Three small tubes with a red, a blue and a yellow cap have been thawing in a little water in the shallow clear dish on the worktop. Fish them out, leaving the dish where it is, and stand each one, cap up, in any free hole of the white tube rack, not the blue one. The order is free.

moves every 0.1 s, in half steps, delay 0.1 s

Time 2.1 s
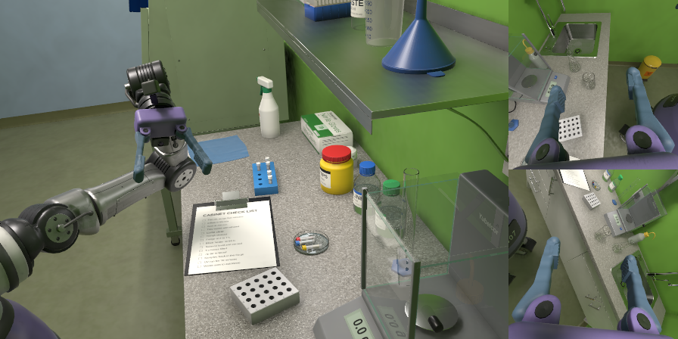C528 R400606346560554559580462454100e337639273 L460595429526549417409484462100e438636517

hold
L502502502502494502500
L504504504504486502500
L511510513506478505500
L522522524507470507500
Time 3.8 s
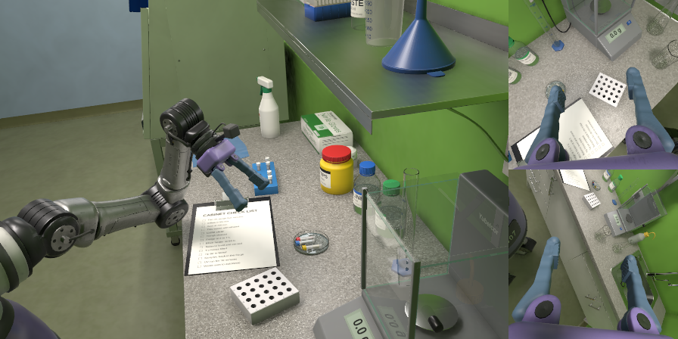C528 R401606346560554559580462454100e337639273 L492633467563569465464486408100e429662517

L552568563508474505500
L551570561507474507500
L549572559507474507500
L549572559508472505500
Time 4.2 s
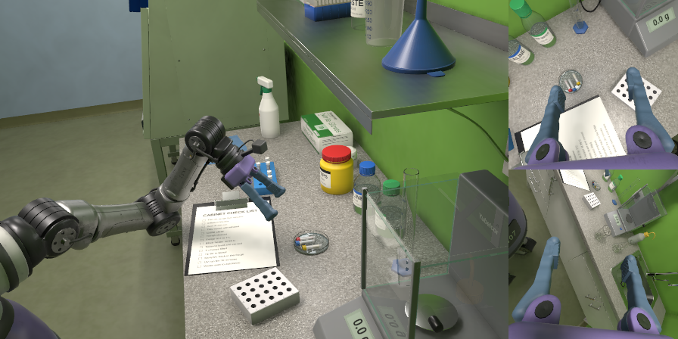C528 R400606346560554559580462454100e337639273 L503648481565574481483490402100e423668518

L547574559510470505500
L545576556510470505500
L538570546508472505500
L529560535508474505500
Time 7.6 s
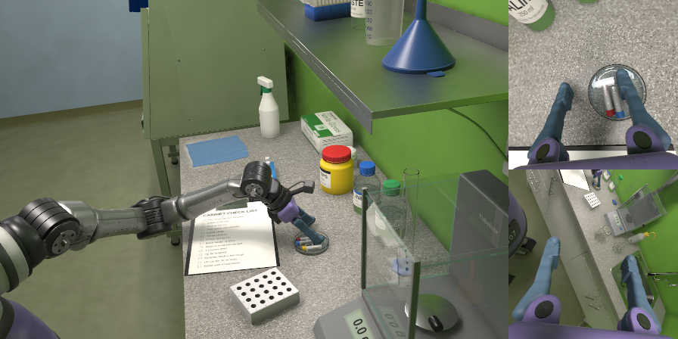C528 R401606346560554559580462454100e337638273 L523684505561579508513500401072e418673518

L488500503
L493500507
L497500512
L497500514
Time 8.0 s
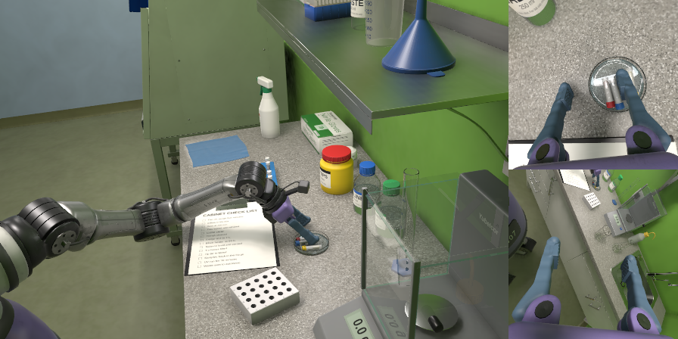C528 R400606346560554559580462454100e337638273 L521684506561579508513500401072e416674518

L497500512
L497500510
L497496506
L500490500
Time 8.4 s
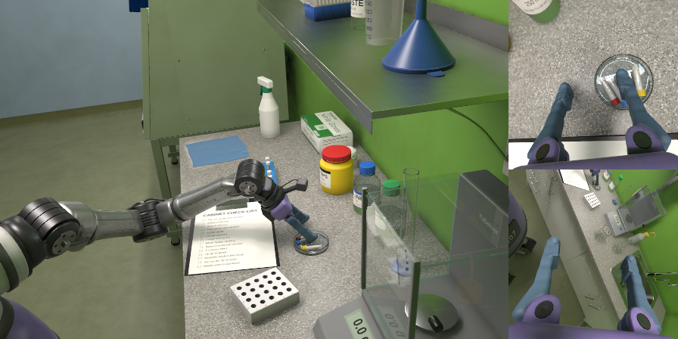C528 R400606346560554559580462454100e337638273 L520684509561579508513500401072e415675518

L500484498
L499482492
L491480463
L486478434
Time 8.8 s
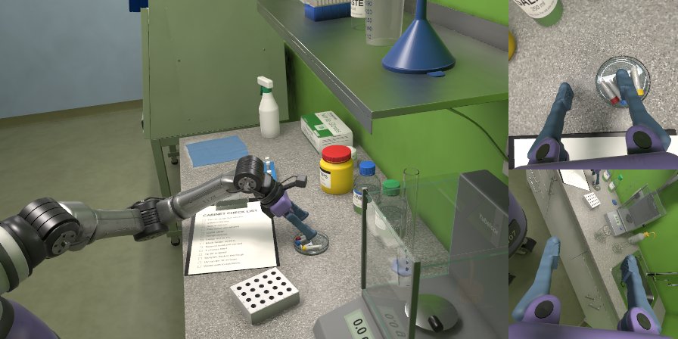C528 R400606346560554559580462454100e337638273 L520681508561579508513500401072e416674518

L485484440
L491494463
L496500482
L499500492
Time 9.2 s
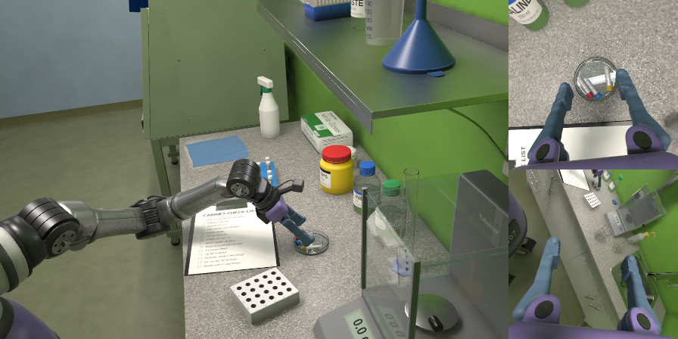C528 R400606346560554559580462454100e337638273 L517678497561579509514500401072e418673518

hold
hold
L500500500
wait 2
L509506515500504500500
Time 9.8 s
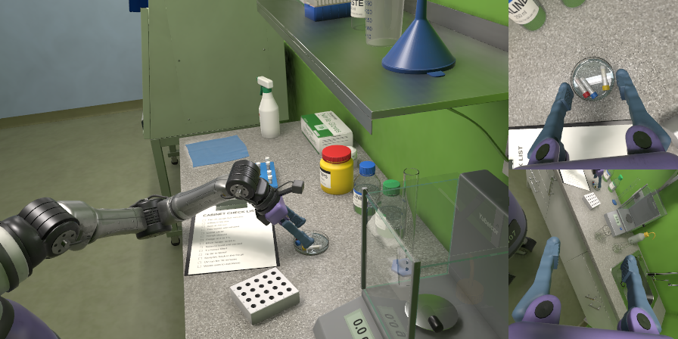C528 R400606346560554559580462454100e337638273 L517678496561579508513500401072e418673518

L517514528500508500500
L519516530500508500500
L516512524500506500500
L507510513
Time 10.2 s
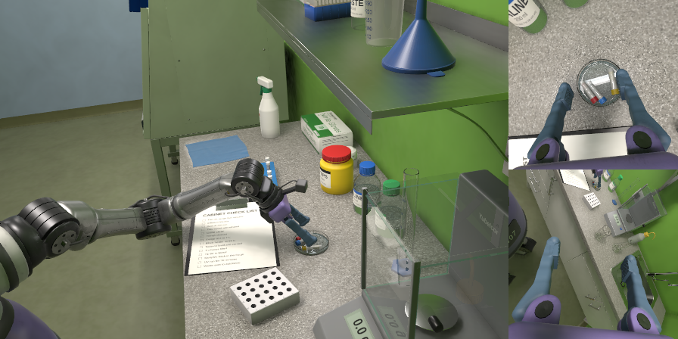C528 R400606346560554559580462454100e337638273 L520680500561579505509500400072e418673518

L502510504
L500508502
L500504504
L499504510
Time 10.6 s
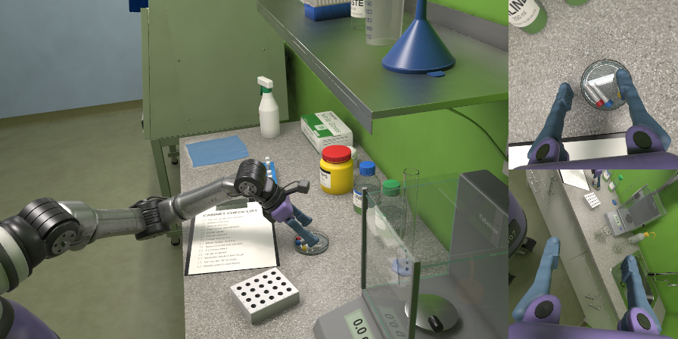C528 R400606346560554559580462454100e337638273 L521682502561579504508500400072e417673518

L498504518
L498506522
L498506520
L499498512
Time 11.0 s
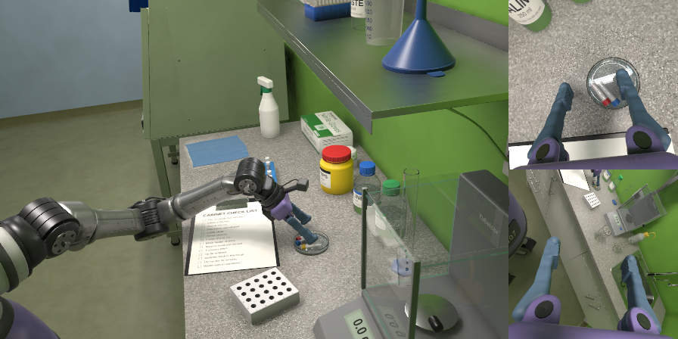C528 R400606346560554559580462454100e337638273 L520682505561579504508499400072e416674518

L498488498
L491478469502504500500
L481474446500506500500
L482484452500504500500
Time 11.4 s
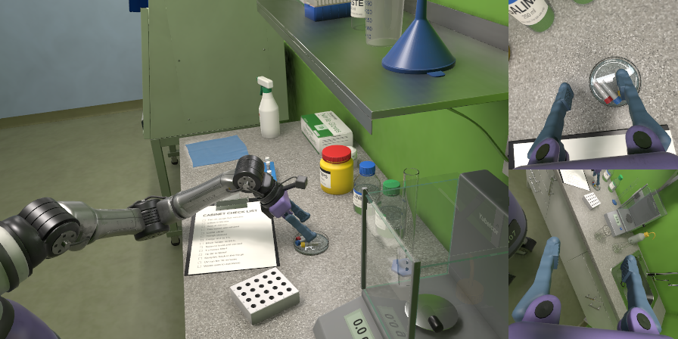C528 R401606346560554559580462454100e337638273 L519680504561579504507500400072e416673518

L489494469500502500500
L496498484500502500500
hold
L500500498500502500500
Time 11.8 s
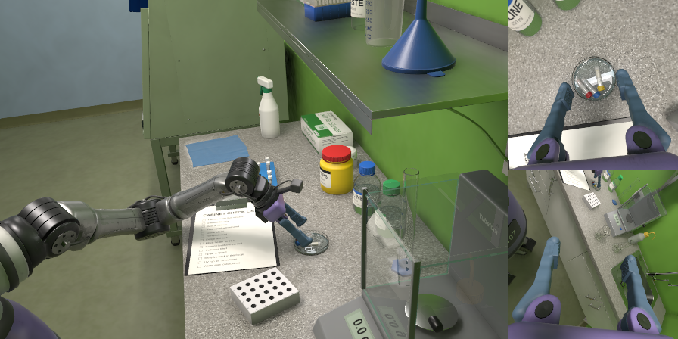C528 R401606346560554559580462454100e337638273 L516678496561579503505500400072e417673518

hold
hold
hold
hold
L506504497500500500460
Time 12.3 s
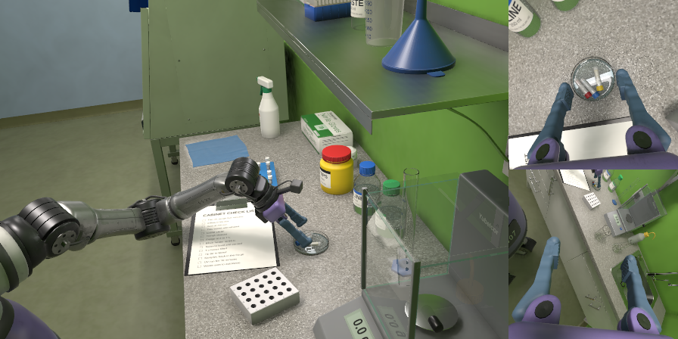C528 R400606346560554559580462454100e337638273 L517678496561579502504500400072e417673518

L513508495500500500460
L514508495500498500460
L513508495500498500460
L513506495500500500471
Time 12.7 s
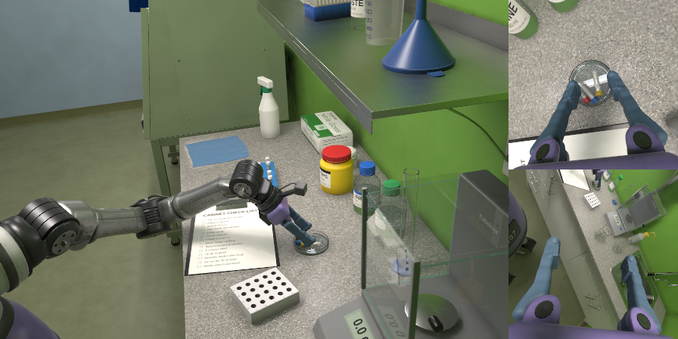C528 R401606346560554559580462454100e337638273 L519679495561579503504500400034e418673518

L512506497
L510506497
L508506497
L504512498
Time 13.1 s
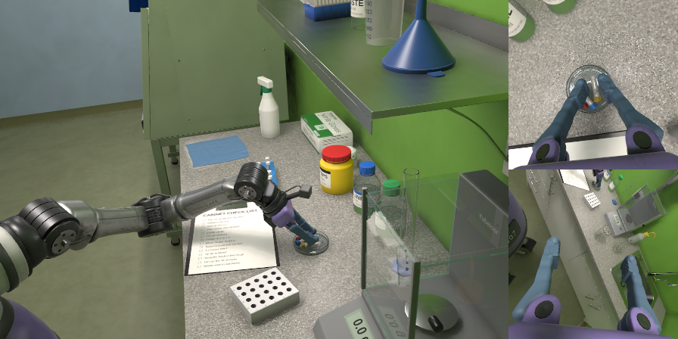C528 R400606346560554559580462454100e337638273 L521681494561579503504500400017e419672518

L502518500
L500518500
L500512500
L500508500
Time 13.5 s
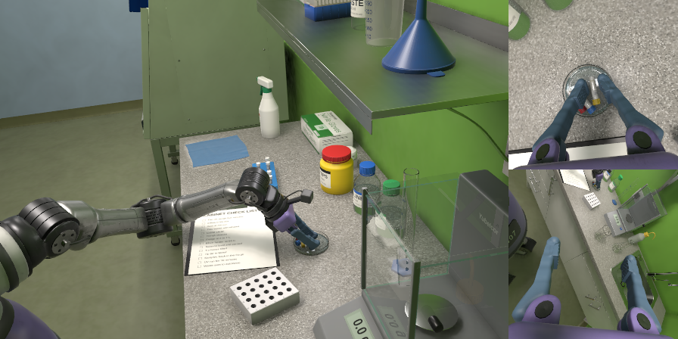C528 R400606346560554559580462454100e337638273 L522684494561579503504500400017e419672518

L500506500
hold
L500504500500498500500
hold
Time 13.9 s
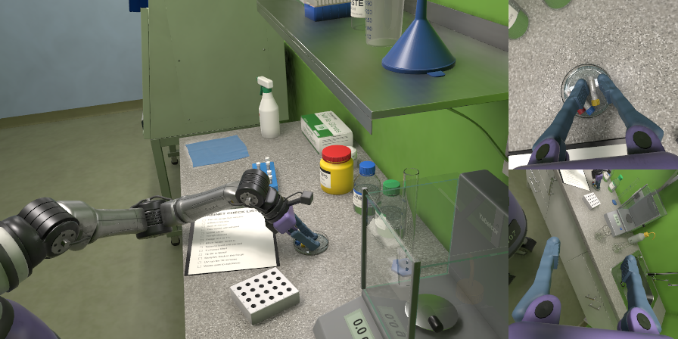C528 R400606346560554559580462454100e337638273 L522685494562579503504500400016e419673518

hold
hold
L500504500500500500492
hold
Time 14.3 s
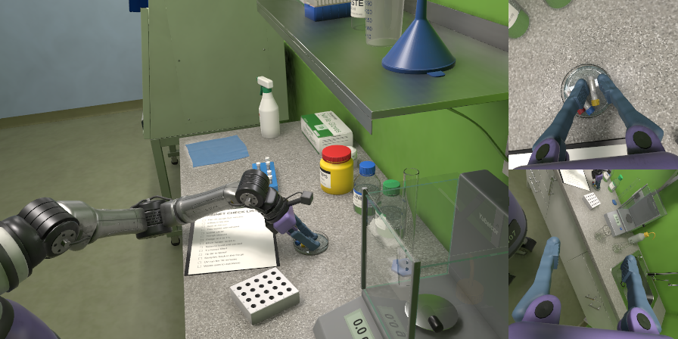C528 R400606346560554559580462454100e337638273 L522685494562579503505500400016e419673518

hold
hold
L500502500
L500500502500498500500
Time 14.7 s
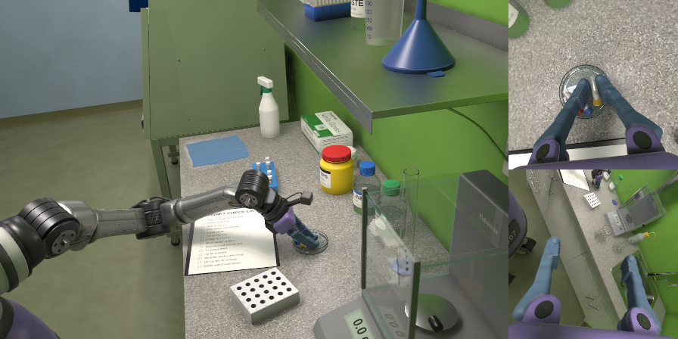C528 R400606346560554559580462454100e337639273 L522685494562579503505500400009e419673518

L502498502500494500500
L504498502500486500500e508488503
L506498505500480500503
L506498505500476500500
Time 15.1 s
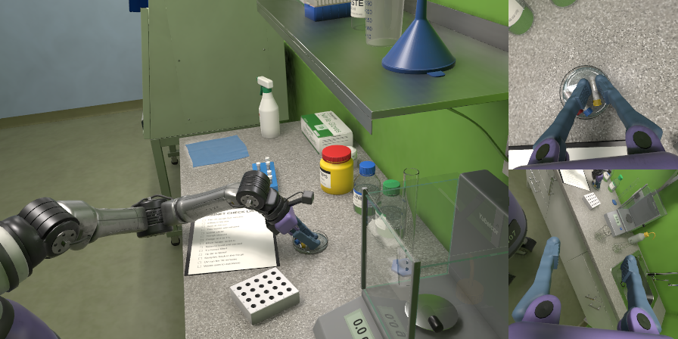C528 R400606346560554559580462454100e337638273 L522684494561579508513500401009e419672518

L506500505500472500500
L507500507500470500497
L507500507500470500500
L506498505500472500500
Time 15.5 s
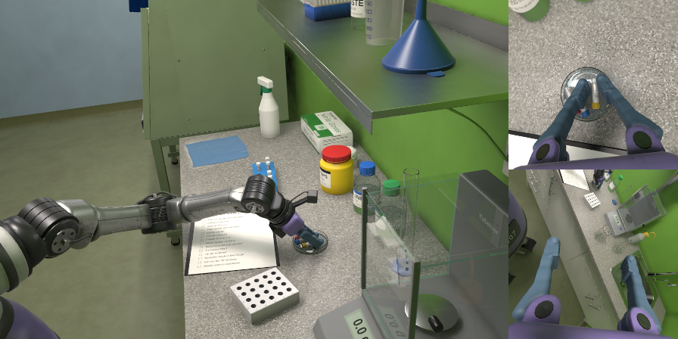C528 R400606346560554559580462454100e337638273 L524685496558579521533500406012e423669517

L506500505500472500500
L505502507500472500500
L506502505500474500500
L504502502500484500500
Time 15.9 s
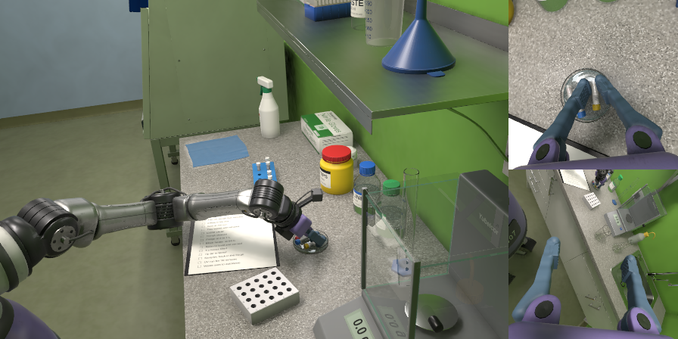C528 R400606346560554559580462454100e337638273 L525684497552579533553500415009e428666516

hold
hold
L500502500498500500508
hold
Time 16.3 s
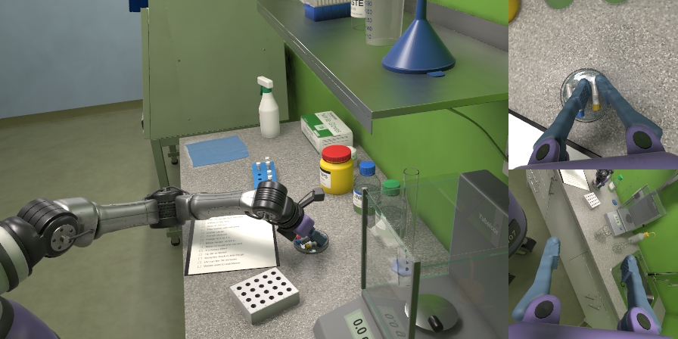C528 R400606346560554559580462454100e337638273 L525684497551579535557500418009e430665515

hold
hold
hold
L492498495
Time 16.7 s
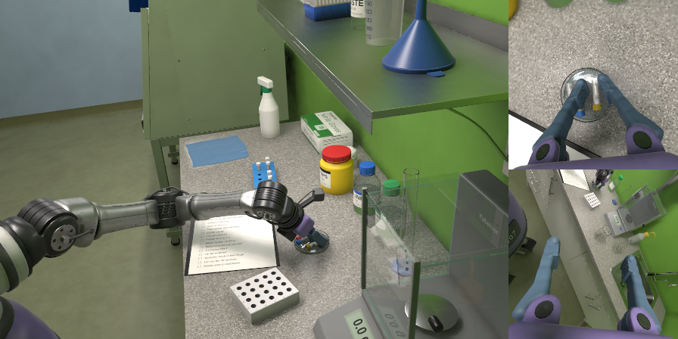C528 R400606346560554559580462454100e337638273 L525685497551579535557499418017e430665515

L485496491
L483498488e495496506
L485500489e495490510
L489500493e497486510
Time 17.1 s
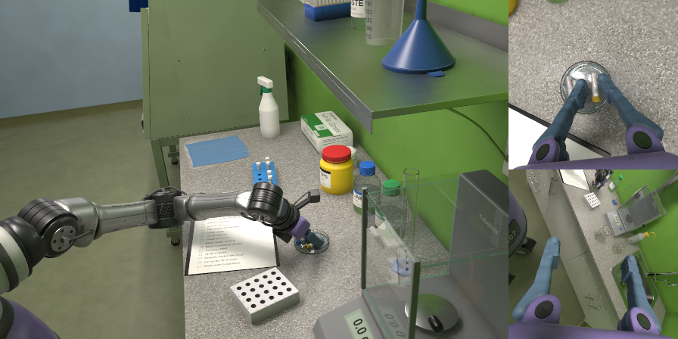C528 R400606346560554559580462454100e337638273 L522684495551579535557500418017e429665516

L494502495e497488508
L498504498
L500506500
hold
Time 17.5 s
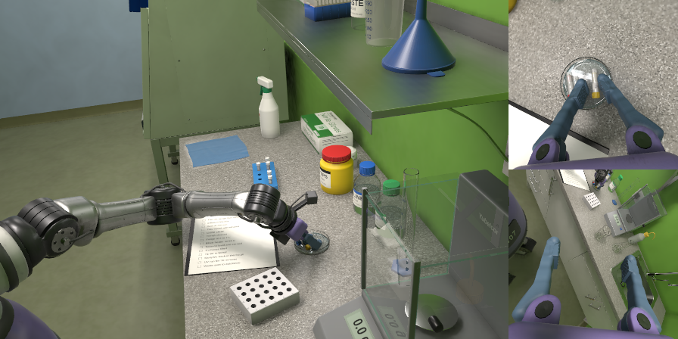C528 R400606346560554559580462454100e337638273 L521684494551579535557499418017e428663517

hold
L500500500
L498498500
L494496495
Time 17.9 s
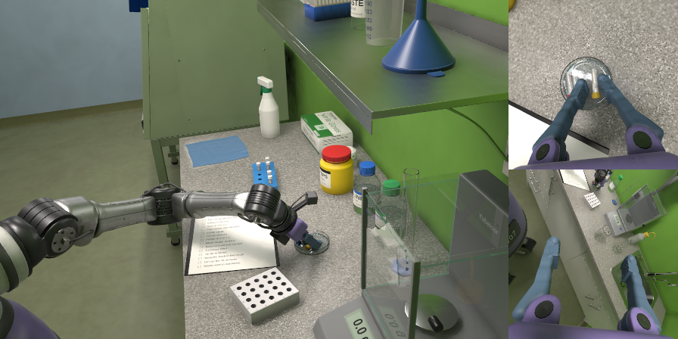C528 R400606346560554559580462454100e337638273 L521684494551579535557499418017e428663517

L489498493
L491500493
L494500495
L498504498
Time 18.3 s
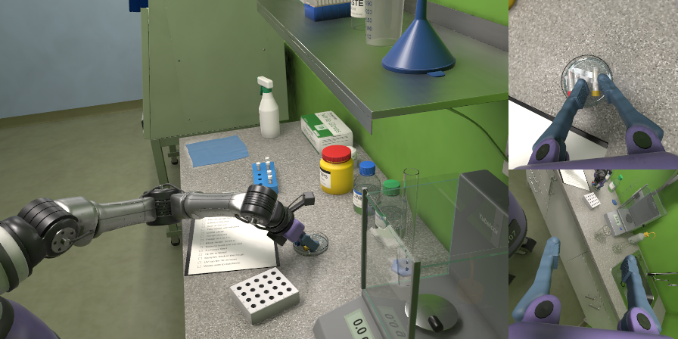C528 R400606346560554559580462454100e337638273 L519684493551579535557499418017e428664517

L500506500
hold
L500506502
hold
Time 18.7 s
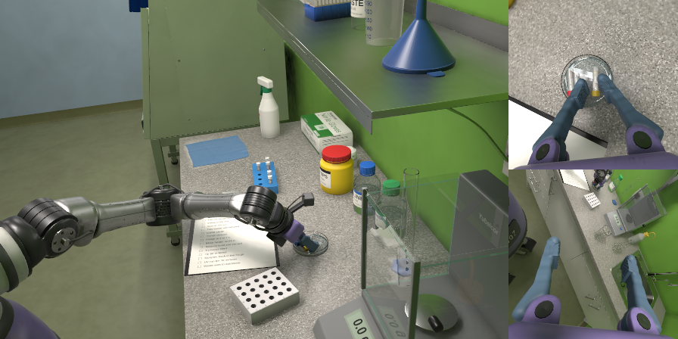C528 R400606346560554559580462454100e337638273 L519684493551579535557499418016e428664517

hold
L500500500
L500498500
L496498498
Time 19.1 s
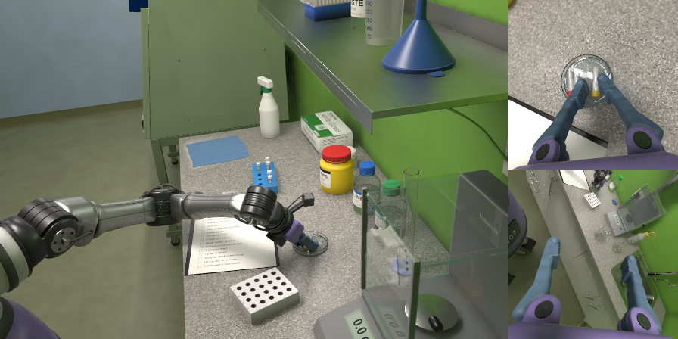C528 R400606346560554559580462454100e337638273 L519684493551579535557499418016e428664517

L493498493
L492498495
L496500498
L498504498
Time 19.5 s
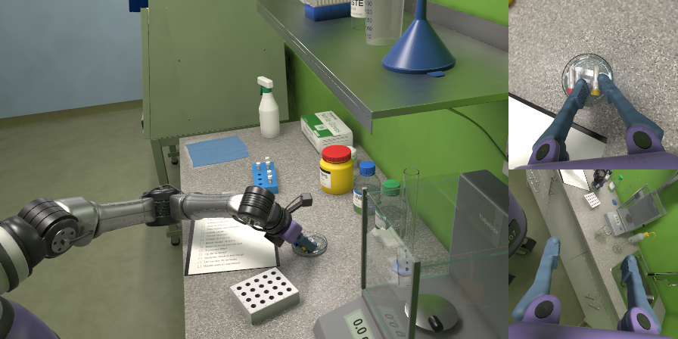C528 R400606346560554559580462454100e337638273 L518684492551579535557500418017e427664517

L500508498
hold
hold
hold
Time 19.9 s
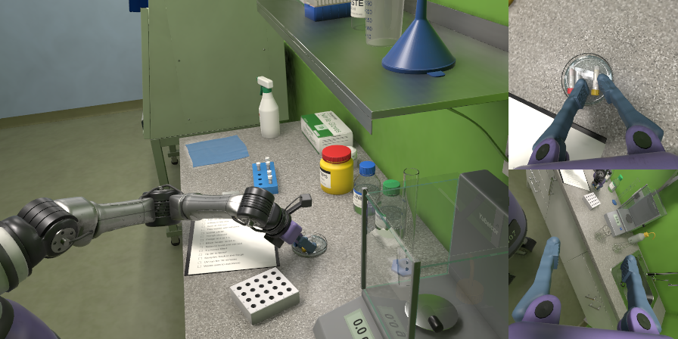C528 R400606346560554559580462454100e337638273 L518684492551579535557499418016e427664517

L500502500
L500498500
L496498498
L494498495
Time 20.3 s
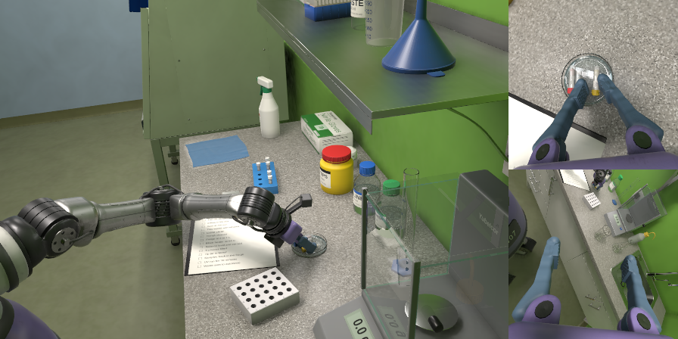C528 R401606346560554559580462454100e337639273 L518684492551579535557499418017e427664517

L494498497e500492504
L498500498e501484508
L500504500e501484506
L500508500e499488506
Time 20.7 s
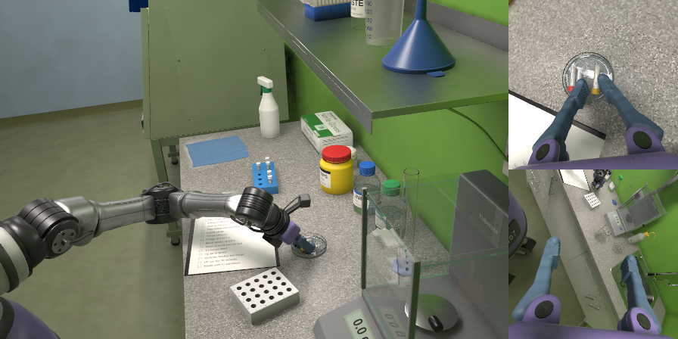C528 R400606346560554559580462454100e337639273 L517684491551579535557500418017e427663518

hold
hold
hold
hold
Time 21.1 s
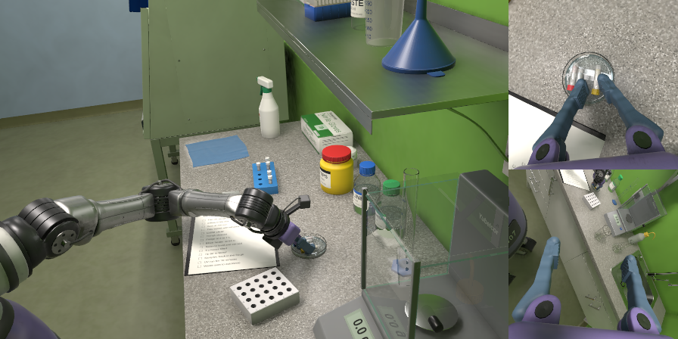C528 R400606346560554559580462454100e337639273 L517685491551579535557499418017e427661519

hold
L500504500500500500493
hold
hold
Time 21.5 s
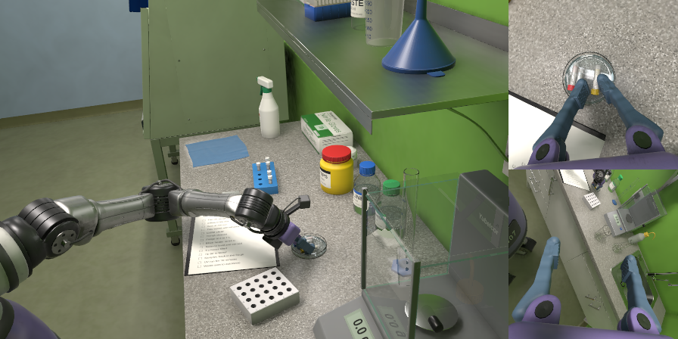C528 R400606346560554559580462454100e337639273 L517685491551579535557499418011e427661519

L500502500
hold
hold
hold
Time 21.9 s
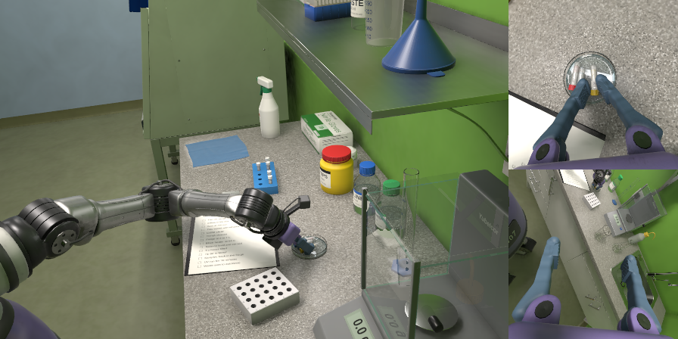C528 R400606346560554559580462454100e337639273 L517685491551579535557499418011e427661519

L500502500500500502503
hold
hold
hold
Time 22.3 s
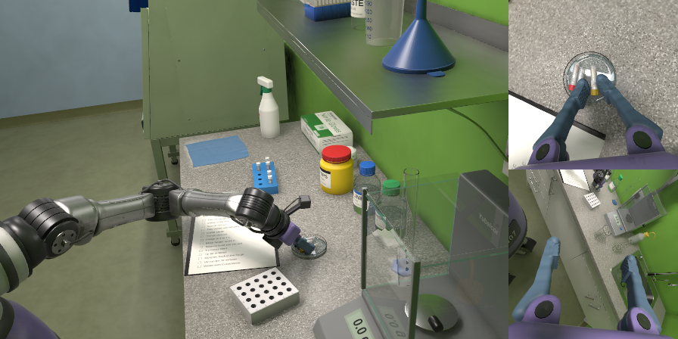C528 R400606346560554559580462454100e337639273 L517685491550579535557500418014e427661519

L500502500500500500497
hold
hold
L500502502500500500504
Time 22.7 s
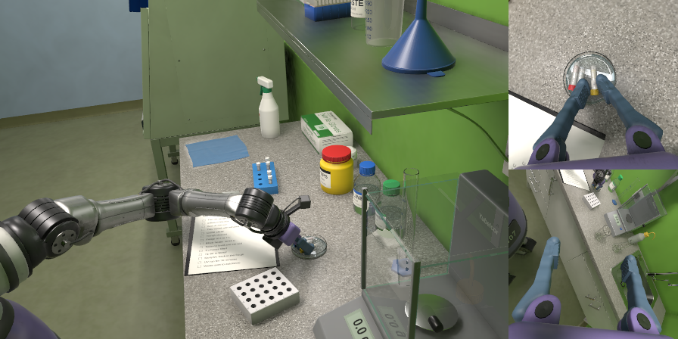C528 R400606346560554559580462454100e337639273 L517685491550579535557500418012e427661519

hold
L500494500
L502480500
L502474500
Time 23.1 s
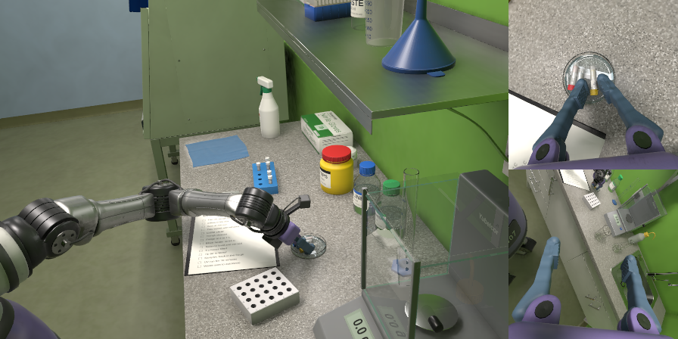C528 R401606346560554559580462454100e337639273 L517684491550579535557500418016e427661519

L500484500
hold
hold
hold
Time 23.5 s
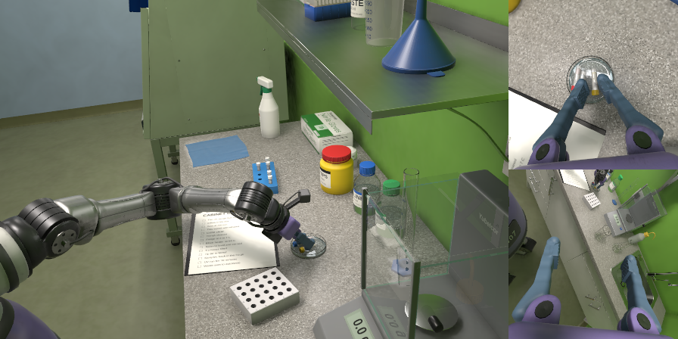C528 R400606346560554559580462454100e337639273 L517681491550579535557500418016e428660519

hold
hold
L500494502500516500540
L501486506500530500540
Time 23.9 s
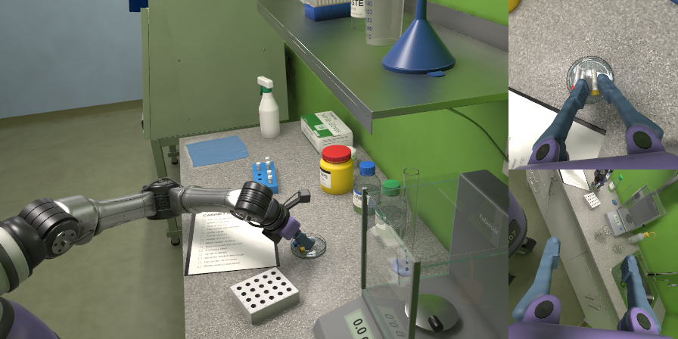C528 R401606346560554559580462454100e337639273 L517681491551579534556500417016e428660519

L499482512500536500540
L499482516500538500540
L499486516500536498530
L499488516500536498500
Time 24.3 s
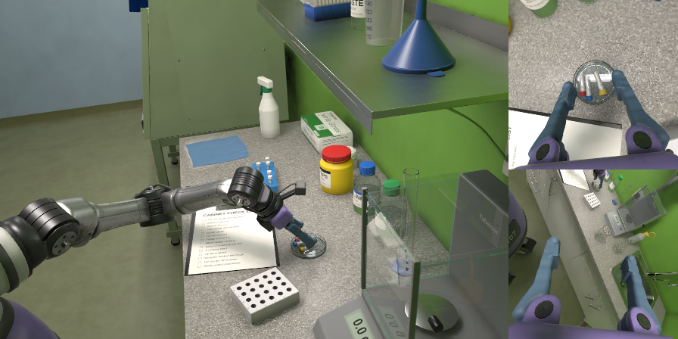C528 R400606346560554559580462454100e337639273 L517677494558579518531499405065e422665520

L499490512502532500500
L499494508502524500500
L500498502500518500500
L500500500500512500500
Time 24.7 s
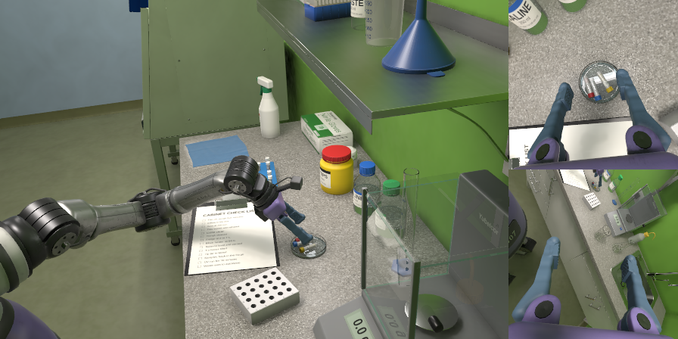C528 R400606346560554559580462454100e337639273 L516675496561579506509500400072e417669521

hold
L500500500500502500500
hold
hold
